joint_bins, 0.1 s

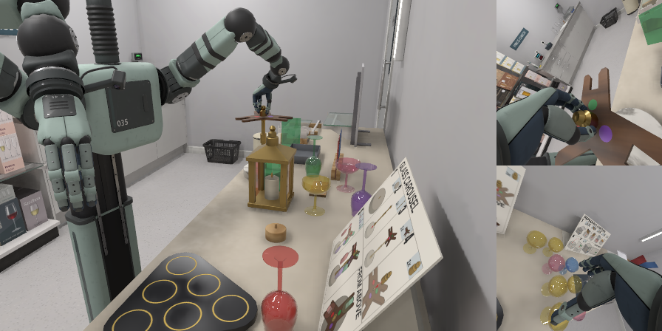R joints 158 50 37 110 74 -1 -13, 486 -364 349, 0 0 -100, 87 -50 0, 81, tips 13 -10 103, 18 89 104, 3 90 105, -11 90 102. L joints 127 5 -77 108 -22 -53 113, 209 564 278, 0 0 -100, 97 -24 0, 26, tips 13 -18 105, 20 -56 106, 5 -56 106, -8 -34 56. Torso joints 815. Base. Camera 881 -579 513, -52 79 -33, 84 54 -1

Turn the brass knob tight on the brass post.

128 128 128 128 128 128 128 255 128 128 128 128 128 128 128 128 128 128 128 128 128 128 128 128 128 128 128 24 128 124 126 128 130 127 128 130 127 128 128 128 128 128 128 128
